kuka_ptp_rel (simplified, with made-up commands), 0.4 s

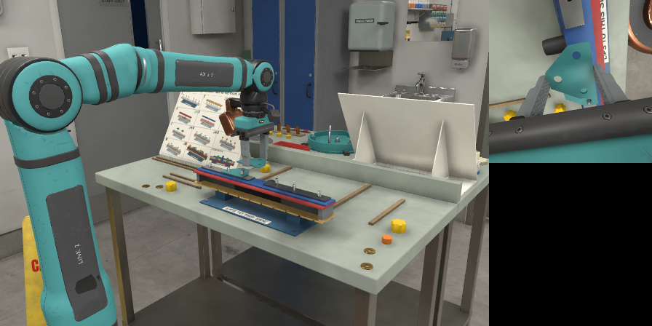R joints 16 -9 105 1 83 -91, 552 -135 138, 1 1 -100, -97 26 0, 63. Base. Camera -461 -635 477, 85 44 -30, 46 -89 -3

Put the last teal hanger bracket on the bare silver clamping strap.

PTP_REL {A1 8.82, A2 0.79, A3 0.08, A4 0.03, A5 -0.86, A6 -8.82}
GRIP(53.4)
